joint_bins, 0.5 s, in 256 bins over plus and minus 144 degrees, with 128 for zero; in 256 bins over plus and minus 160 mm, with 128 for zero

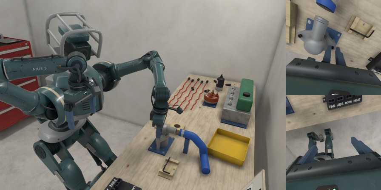R joints 8 132 28 122 144 -93 41, 269 -265 1060, 0 0 -100, 0 -100 0, 110. L joints 116 8 -114 81 -61 76 72, 480 1 879, 1 0 -100, 15 -99 0, 15. Torso joints 247. Base. Camera 735 -789 1480, -36 83 -43, 91 41 3

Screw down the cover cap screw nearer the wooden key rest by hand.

128 128 128 128 128 128 128 255 132 126 121 129 134 123 173 34 128 128 128 128
